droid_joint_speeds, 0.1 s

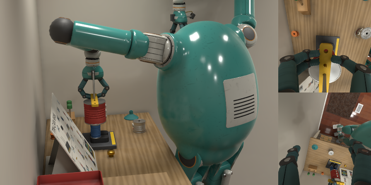R joints -25 145 58 117 -45 77 67, 308 -182 380, 0 -1 -100, -99 17 0, 126, tips 0 -75 146, 12 74 147, -12 74 147. L joints 94 87 -94 129 -88 69 -61, 348 285 186, 4 0 -100, -53 -85 -2, 22, tips 0 22 128, 12 -17 130, -12 -17 130. Torso joints 487. Base. Camera -1256 1324 745, 75 -60 -27, -63 -78 -2

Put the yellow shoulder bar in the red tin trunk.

[0.00, -0.01, 0.00, 0.01, 0.00, 0.00, 0.00, 0.00, 0.000, 0.000, 0.000, 0.000, 0.000, 0.000, 0.000, 0.000, 0.000, 0.02, 0.01, 0.02, 0.01, 0.02, 0.02, 0.00, 0.81, 0.000, 0.047, 0.011, 0.000, -0.046, 0.009, 0.000, -0.045, 0.010, 0.000, 0.000, 0.000, 0.00]
